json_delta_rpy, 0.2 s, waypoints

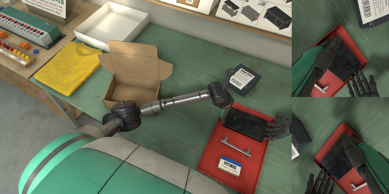R 636 -122 102, 2 93 -38, 36 -36 -86, 31, tips 55 104 74, 27 143 97, 5 156 99, -18 147 94, -40 123 85. L 623 -68 102, 29 -88 -38, -23 -45 86, 31, tips 56 -104 74, 27 -143 97, 4 -156 99, -18 -147 95, -40 -123 85. Base. Camera 84 -20 838, 41 38 -83, 61 -79 -6

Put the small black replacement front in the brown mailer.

{"right": {"position": {"x": -1.5, "y": 8.5, "z": 0.8}, "rotation": {"roll": 0.7, "pitch": 0.1, "yaw": 0.6}, "grip": 0.31, "thumb": {"thumb_x": 0.3, "thumb_y": -0.7, "thumb_z": 0.0}, "index": {"index_x": -0.3, "index_y": -0.8, "index_z": 0.8}, "middle": {"middle_x": -0.5, "middle_y": -1.9, "middle_z": 2.4}, "ring": {"ring_x": 0.0, "ring_y": -4.3, "ring_z": 4.7}, "little": {"little_x": -0.1, "little_y": 0.1, "little_z": -0.1}}, "left": {"position": {"x": 0.4, "y": -8.6, "z": 0.8}, "rotation": {"roll": -1.2, "pitch": 0.0, "yaw": 0.1}, "grip": 0.29, "thumb": {"thumb_x": -0.6, "thumb_y": 0.0, "thumb_z": 0.5}, "index": {"index_x": 0.0, "index_y": -0.1, "index_z": -0.1}, "middle": {"middle_x": -1.1, "middle_y": 4.2, "middle_z": 3.7}, "ring": {"ring_x": 1.1, "ring_y": 3.7, "ring_z": 4.4}, "little": {"little_x": -0.4, "little_y": 0.2, "little_z": 0.4}}, "base": {"forward": 0.1, "left": 0.1, "turn_left": 0.0}}
